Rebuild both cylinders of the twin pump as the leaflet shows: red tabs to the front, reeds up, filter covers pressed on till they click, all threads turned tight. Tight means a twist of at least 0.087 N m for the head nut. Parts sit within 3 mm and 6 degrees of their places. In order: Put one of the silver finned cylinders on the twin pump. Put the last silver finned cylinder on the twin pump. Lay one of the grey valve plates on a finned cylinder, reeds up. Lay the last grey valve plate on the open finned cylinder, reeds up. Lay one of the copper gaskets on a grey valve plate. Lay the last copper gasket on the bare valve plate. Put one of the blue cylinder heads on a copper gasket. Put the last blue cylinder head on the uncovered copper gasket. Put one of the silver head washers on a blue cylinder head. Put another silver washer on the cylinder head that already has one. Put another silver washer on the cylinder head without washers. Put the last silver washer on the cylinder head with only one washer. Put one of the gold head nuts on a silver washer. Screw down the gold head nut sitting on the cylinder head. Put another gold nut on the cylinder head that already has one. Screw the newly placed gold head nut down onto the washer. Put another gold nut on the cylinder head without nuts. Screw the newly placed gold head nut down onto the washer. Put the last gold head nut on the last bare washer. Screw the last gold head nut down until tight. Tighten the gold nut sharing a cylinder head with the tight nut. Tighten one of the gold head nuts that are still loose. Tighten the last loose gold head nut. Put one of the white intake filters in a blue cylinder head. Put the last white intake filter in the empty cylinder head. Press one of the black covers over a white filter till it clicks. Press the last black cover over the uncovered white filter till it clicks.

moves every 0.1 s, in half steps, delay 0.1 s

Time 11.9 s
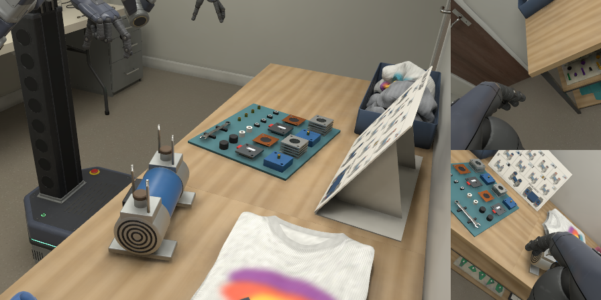C529 R431589526500600500594500466096t515488623i523606624m506606625r490540567l479539560e350590534 L487616734500600500400500509096t515512623i521394624m504394625r487393622l472396602e409619754

R501502527t500503501i500494501m500497500
R505504557500498500500t500511501i500486501m500488500
R507508583500496500500t500512501m500488500
R510508596500494500500t500508500i501496500m500489500e505490495
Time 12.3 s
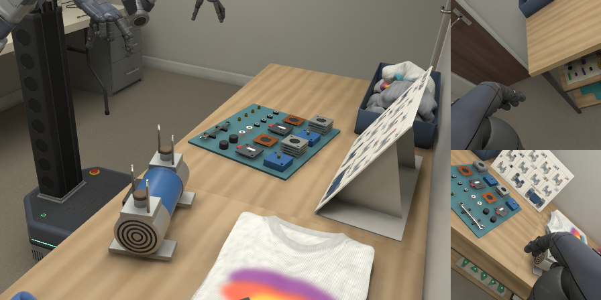C529 R432590534500600500594500467087t515495625i523595626m506599625r490540567l479539560e352592535 L487616733500600500400500508096t515512623i521394624m504394625r487393622l472396602e409619754

R510510602t500504500i501498500m500495500e505474489
R510510602500496500500t500504500i500497500m500498500l500500499e523478490
R510510602500494500500t500510501i500494500m500497500r500500498l500501498e540482490
R511508600500494500500t500501500i499500500m500499500r500500499l500501500e537460485
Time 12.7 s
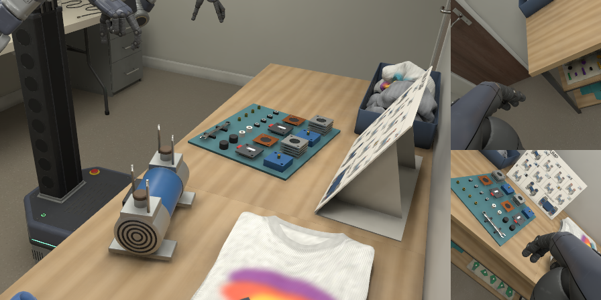C529 R435592556500600500596500471074t515502624i524590625m506592625r490540567l479539559e356587532 L487616734500600500400500508096t515512623i521394624m504394625r487393622l472396602e409619754

R510510602i500502500l500500501e550454484
R510510602502496501500m500501500e569462489
R510510602502494499500e577452498
R510508602501494498500e584438502
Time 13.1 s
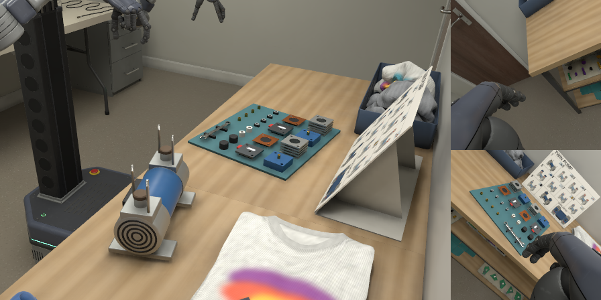C529 R437594579500600500597500474073t515503624i524591625m506591625r490540566l478539560e370576530 L487616734500600500400500508096t515512623i521394624m504394625r487393622l472396602e409619754

R510510602500496500500e602440513
R511510600502496501500e605438526
R509508598502496501500e603432540
R508508593500496500500e603444550
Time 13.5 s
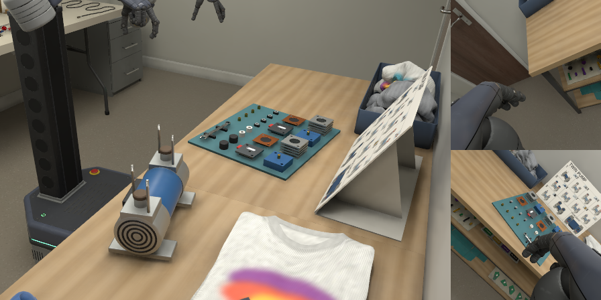C529 R440597601500600499597500478074t515502624i524591625m506591625r490540566l478539560e393561535 L487616734500600500400500508096t515512623i521394624m504394625r487393622l472396602e409619754

R507506576501496498500
R504504555
R501502529
L496498499
